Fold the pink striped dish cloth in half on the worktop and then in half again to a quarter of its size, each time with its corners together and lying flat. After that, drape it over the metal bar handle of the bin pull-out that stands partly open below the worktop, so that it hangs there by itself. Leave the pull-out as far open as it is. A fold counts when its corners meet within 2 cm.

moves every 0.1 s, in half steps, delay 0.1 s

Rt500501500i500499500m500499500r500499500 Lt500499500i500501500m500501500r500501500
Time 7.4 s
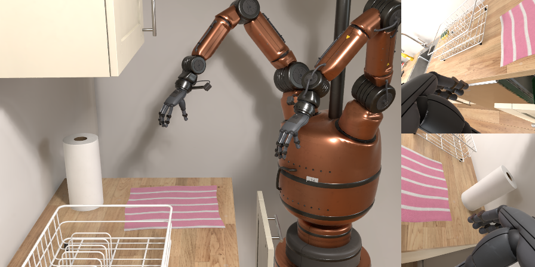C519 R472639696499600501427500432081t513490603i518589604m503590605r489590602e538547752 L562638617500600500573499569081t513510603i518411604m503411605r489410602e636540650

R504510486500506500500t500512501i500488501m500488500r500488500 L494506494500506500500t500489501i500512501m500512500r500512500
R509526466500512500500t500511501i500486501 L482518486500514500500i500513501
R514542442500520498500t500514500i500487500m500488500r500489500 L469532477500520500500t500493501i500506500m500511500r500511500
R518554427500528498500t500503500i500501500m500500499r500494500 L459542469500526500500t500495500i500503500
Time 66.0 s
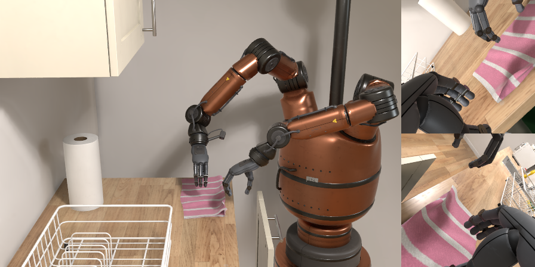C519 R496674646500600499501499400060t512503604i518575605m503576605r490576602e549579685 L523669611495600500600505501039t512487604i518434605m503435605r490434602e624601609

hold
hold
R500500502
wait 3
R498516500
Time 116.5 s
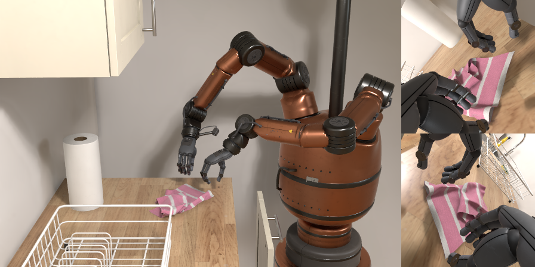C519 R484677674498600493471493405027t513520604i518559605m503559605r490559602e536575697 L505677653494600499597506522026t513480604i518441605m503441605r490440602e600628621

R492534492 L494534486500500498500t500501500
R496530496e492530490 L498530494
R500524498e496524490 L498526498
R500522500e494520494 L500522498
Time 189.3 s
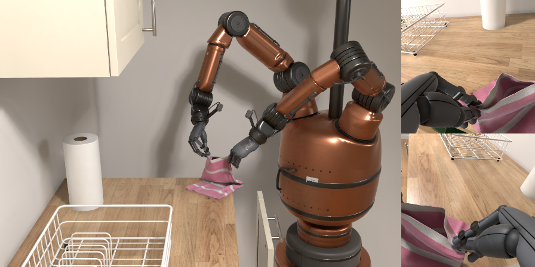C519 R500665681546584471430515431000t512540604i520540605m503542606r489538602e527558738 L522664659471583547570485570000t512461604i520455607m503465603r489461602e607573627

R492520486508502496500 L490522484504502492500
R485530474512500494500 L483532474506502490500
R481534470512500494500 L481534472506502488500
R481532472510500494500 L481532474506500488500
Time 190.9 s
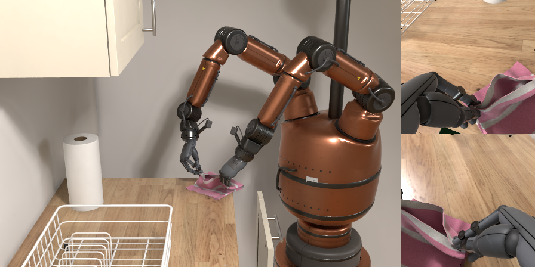C519 R493677671553583484432531434000t512540604i520540605m503542606r489538602e524570718 L515677649486583554568469566000t512461604i520455606m503465603r489461602e586571650

R510484514496502502500 L510488514498500504500
R521470527492504504500e501464554 L521474525496502508500e575510396
R529460535488506506500 L527458527494502512500e585514396
R531456539486506506500 L527454531492504516500e568510430
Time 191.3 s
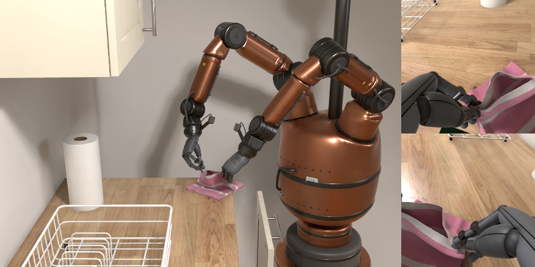C519 R495675674551584481430528434000t512540604i520540605m503542606r489538602e524567724 L517675652485583553570471566000t512461604i520455606m503465603r489461602e594572639

R529456543486506506500 L523454537492506516500e553502457
R527460543486508508500 L521458537494506516500e543500469
R529464541486508510500 L523464535494508516500
R533464539486508510500 L523464533492508516500
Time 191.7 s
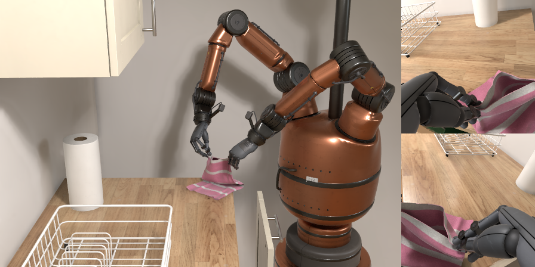C519 R502665684544584468424515436000t512540604i520540605m503542606r489538602e527558739 L523664659475584549575485564000t512461604i520455606m503465604r489461602e606573628

R533466541486510510500 L523464533492510516500
R529468541488510510500 L521468531492510514500
R517488526492508506500 L511488520494508508500
R504510506498504502500 L500510504
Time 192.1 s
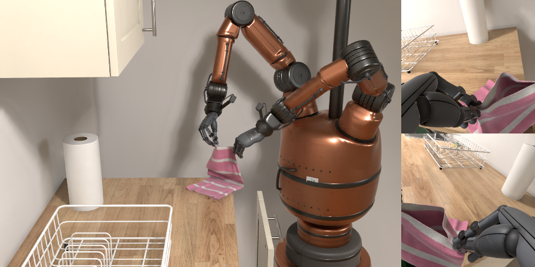C519 R508658692534584457419503441000t512540604i520540605m503542606r489538602e534551749 L527657666469584546581497559000t512461604i520455606m503465604r489461602e612572624

R492526486504500498500 L490526486502502496500
R483532474508498494500 L485534476504500490500
R479532471510498492500 L481534472506498486500
R477530469512498490500 L479532471508498486500
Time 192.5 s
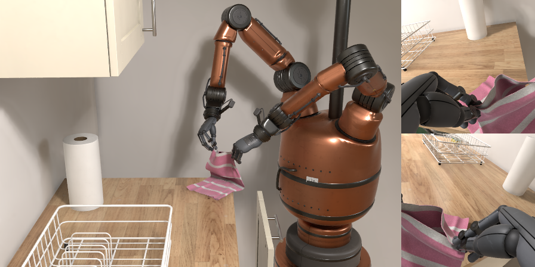C519 R506663688537584460419507441000t512540604i520540605m503542606r489538602e530554746 L525663663473584547581493558000t512461604i520455606m503465604r489461602e610574624

R477530467512496490500 L479530469508498486500
R477530465512496490500 L481530468508496486500
R477528467512496492500 L481528472506496486500
R475526469512494492500 L481526474506496488500
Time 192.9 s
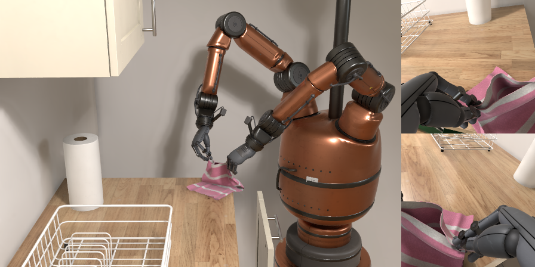C519 R501670681544584468422519440000t512540604i520540605m503542606r489538602e525560741 L521670656482584551578481559000t512461604i520455606m503465604r489461602e604574628

R477524471510494492500 L481522476504494488500
R477522471510494494500 L483522476504494488500
R479520471510492496500 L483520478504494490500
R481518472510494496500 L485518478504494492500
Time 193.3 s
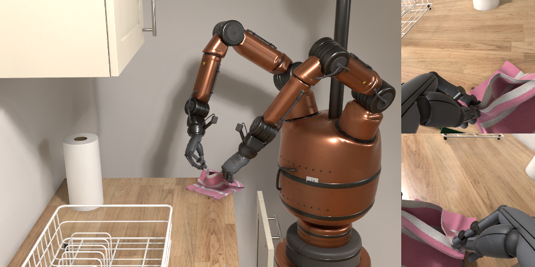C519 R496675675550583478427528438000t512541604i521540605m503542606r489538602e522566731 L517675651487583554574472561000t512461604i520455606m503465604r489461602e593572640

R490512484506496498500 L492510486e467502545
L498502494500498498500e487498522
hold
R500498500
